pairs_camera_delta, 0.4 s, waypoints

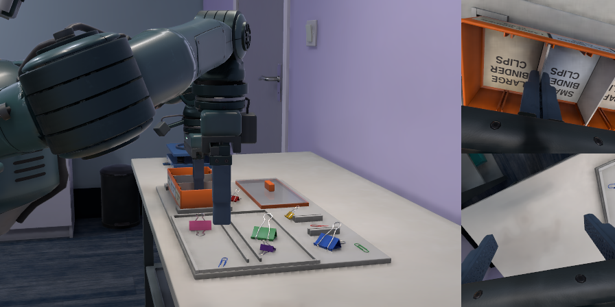R -13 61 773, 0 98 18, -4 -18 98, 110. L -71 70 1335, 0 98 19, -22 -18 96, 1. Base. Camera 1157, 0 -98 -18

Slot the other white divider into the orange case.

R: position x=+1 y=+0 z=+1 rotation rx=-0.1 ry=+0.0 rz=+0.1 | L: position x=+0 y=+0 z=+0 rotation rx=-0.4 ry=-0.1 rz=+0.3 grip=+15 | base forward=+0 left=+0 turn_left=+0.0
